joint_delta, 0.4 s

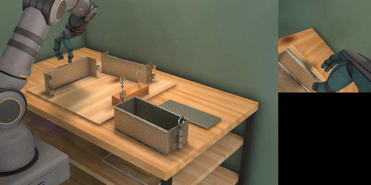R joints 10 30 40 89 19 54 -78, 458 253 110, 0 -1 -100, -2 100 -1, 37, tips 13 15 105, 18 64 105, 3 65 105. Torso joints 499. Base. Camera -358 -805 600, 68 59 -43, 66 -75 0

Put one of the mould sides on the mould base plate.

R503529497523500455475477t500511500i500490500m500490500 B500500500
